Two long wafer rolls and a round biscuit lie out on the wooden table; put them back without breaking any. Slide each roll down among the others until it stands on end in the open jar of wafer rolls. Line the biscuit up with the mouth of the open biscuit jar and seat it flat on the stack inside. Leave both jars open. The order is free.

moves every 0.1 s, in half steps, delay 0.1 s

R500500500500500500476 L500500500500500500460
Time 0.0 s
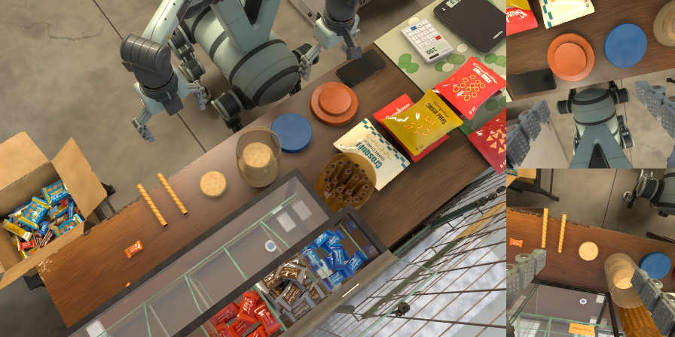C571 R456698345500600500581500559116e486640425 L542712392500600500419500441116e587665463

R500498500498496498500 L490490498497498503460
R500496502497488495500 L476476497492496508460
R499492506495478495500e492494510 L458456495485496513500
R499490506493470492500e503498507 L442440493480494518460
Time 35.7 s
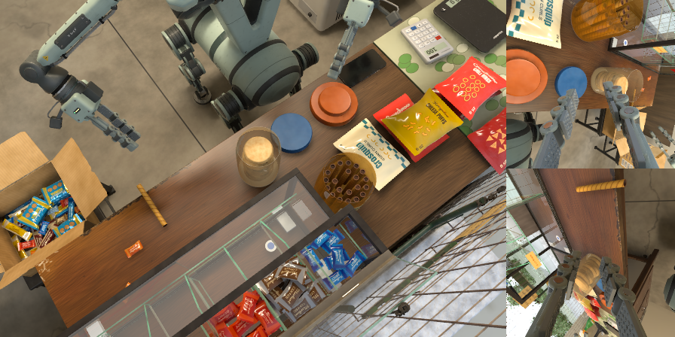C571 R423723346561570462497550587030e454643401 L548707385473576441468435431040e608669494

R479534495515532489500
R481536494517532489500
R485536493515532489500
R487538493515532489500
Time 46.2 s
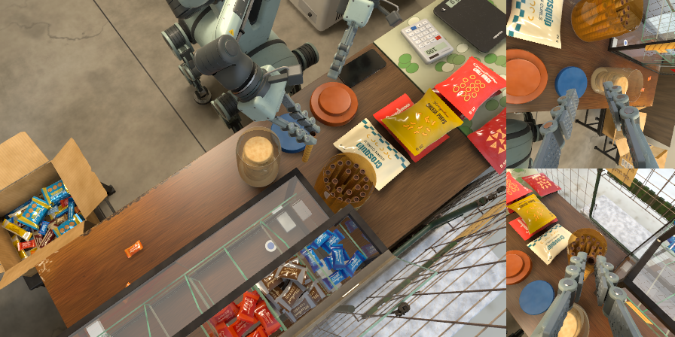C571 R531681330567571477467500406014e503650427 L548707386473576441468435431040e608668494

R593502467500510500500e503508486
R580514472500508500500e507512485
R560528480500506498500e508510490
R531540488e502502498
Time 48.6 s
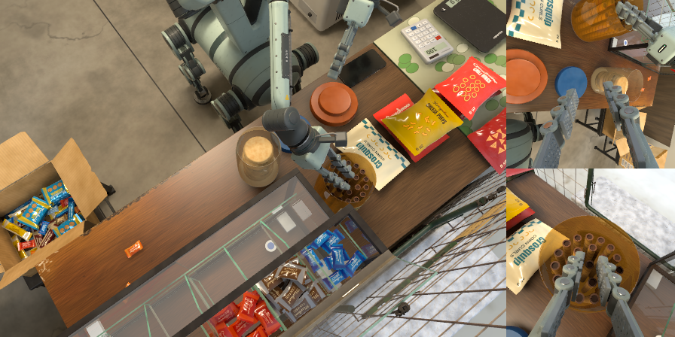C571 R552726323565571472460501408020e507656420 L548707386473576441468435431040e608668494

R500496500
R498478502
R495456503
R490436506
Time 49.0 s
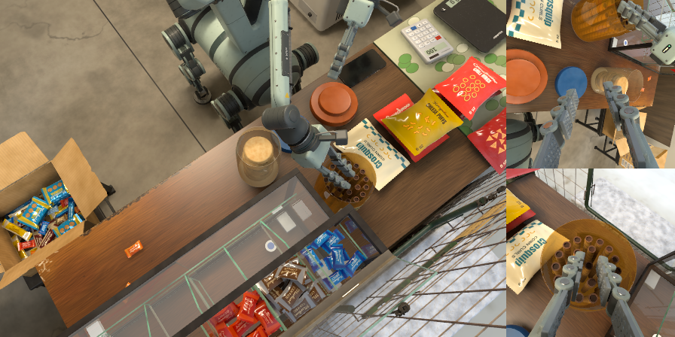C571 R552721323565571472460501408020e506655422 L548707385473576441468435431040e608668494

R484426507500500500540
R470420514500498500540
R457424519500498500540e462462524
R457440517502500500540e453458518
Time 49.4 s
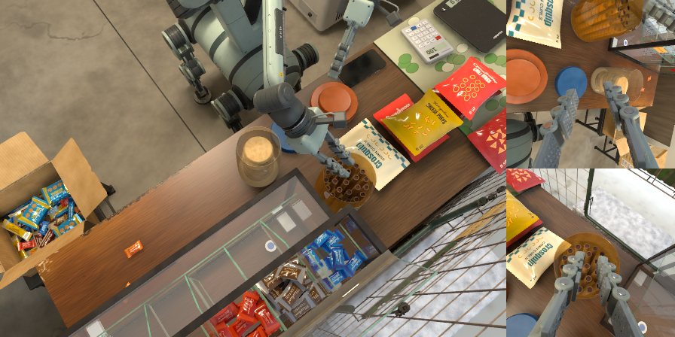C571 R545705326565571472460500408024e501649427 L548707386473576441468435431040e608669494

R471460512502500500540e466472513
R487482505500500500535
hold
hold
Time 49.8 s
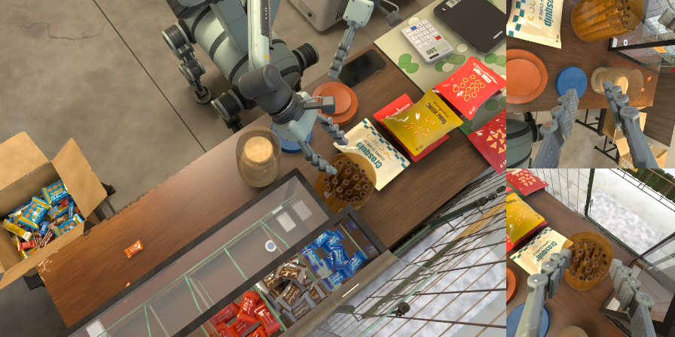C571 R541699328565571472460501408060e497645429 L548707386473576441468435431040e608668494

R500502500
hold
hold
hold
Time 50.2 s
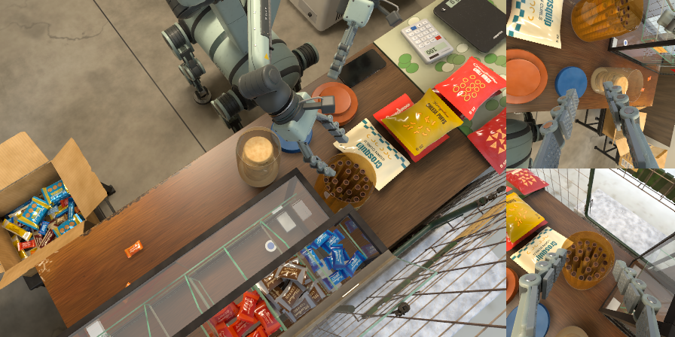C571 R541699328565571473460501408070e497645429 L548707386473576441468435431040e608668494

hold
hold
hold
hold
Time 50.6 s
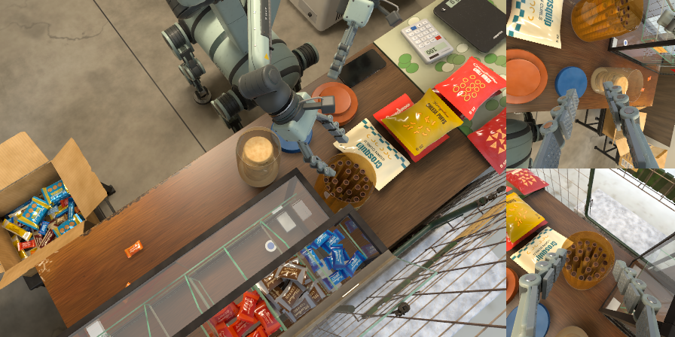C571 R541699328565571473460501408070e497645429 L548707386473576441468435431040e608668494

hold
hold
hold
hold
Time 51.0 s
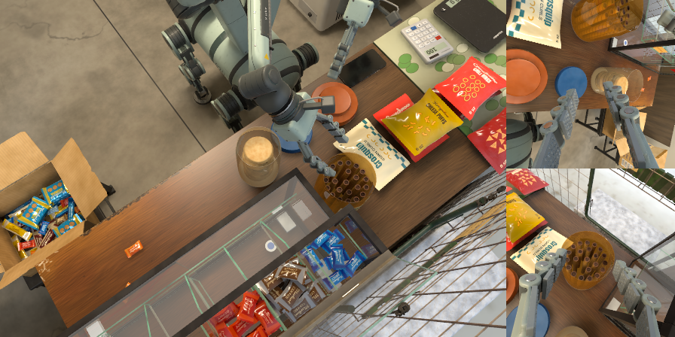C571 R541699328565571473460501408070e497645429 L548707386473576441468435431040e608668494

done
